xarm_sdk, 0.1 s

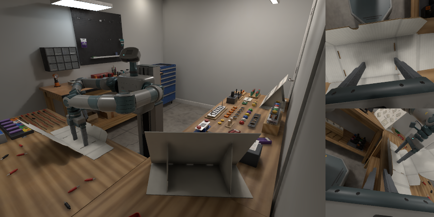R 413 -192 53, 25 81 -52, 91 -2 41, 26. L 584 41 15, 1 0 -100, -1 100 0, 108. Base. Camera 1009 987 569, -75 -55 -36, -59 81 -1
right.set_servo_cartesian([412.7, -191.6, 52.9, 142.3, -48.5, 118.7])
right.set_gripper_position(171)
left.set_servo_cartesian([584.4, 41.2, 14.8, 179.9, 0.3, -179.2])
left.set_gripper_position(720)
base.move(0.0, 0.0, 0.0)

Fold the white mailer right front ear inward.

right.set_servo_cartesian([414.0, -191.1, 52.1, 142.4, -48.5, 118.6])
left.set_servo_cartesian([582.1, 41.7, -2.8, 179.8, -0.1, -180.0])
left.set_gripper_position(724)
base.move(0.1, -0.1, 0.0)
